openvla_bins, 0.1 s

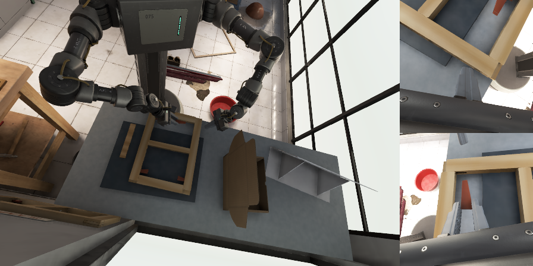R -129 -65 964, 46 31 83, 6 93 -37, 20. L 41 -34 1016, -72 37 58, -19 -92 34, 0. Base. Camera 1803, 21 -38 -90

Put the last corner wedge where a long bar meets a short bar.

132 130 138 128 128 128 1 126 130 133 128 128 128 0 128 128 128
